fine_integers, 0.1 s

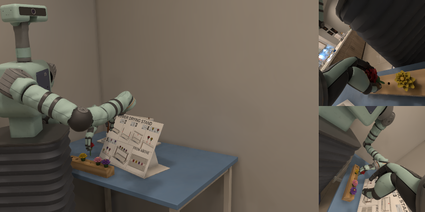R 350 25 305, -18 20 -96, -52 81 27, 15, tips 13 20 104, 13 59 105, 6 36 62. L 214 233 131, 0 0 -100, 5 100 0, 20, tips 13 -20 104, 20 -52 105, 6 -53 105. Base. Camera 551 -1570 746, 3 98 -21, 100 -3 -2
35047,2517,30533,8478,-28754,-3686,1502,1293,2010,10447,1292,5902,10531,554,3642,6244,21361,23272,13122,-859,-31391,-59,2006,1284,-2006,10399,2000,-5244,10486,574,-5300,10481,0,0,0

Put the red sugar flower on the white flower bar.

35037,2524,30557,8477,-28756,-3673,1506,1288,1988,10452,1299,5947,10532,552,3657,6250,21494,26070,15851,690,-31348,103,535,1343,-2351,10353,1949,-4964,10413,564,-5132,10418,-1,2,0
